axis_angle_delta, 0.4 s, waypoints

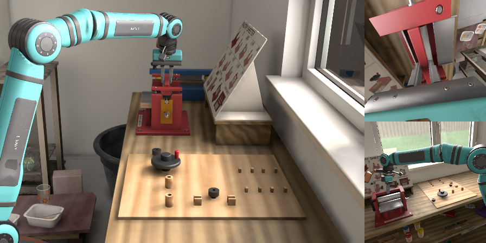R 322 747 967, -10 19 -98, -92 -40 1, 18. Base. Camera 994 -902 1459, -32 88 -35, 94 35 2

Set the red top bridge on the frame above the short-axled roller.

position: 0.0 0.0 -1.2; rotation: 0.13 0.38 0.92 0.1; gripper: 0.0
base: 0.0 0.0 0.0
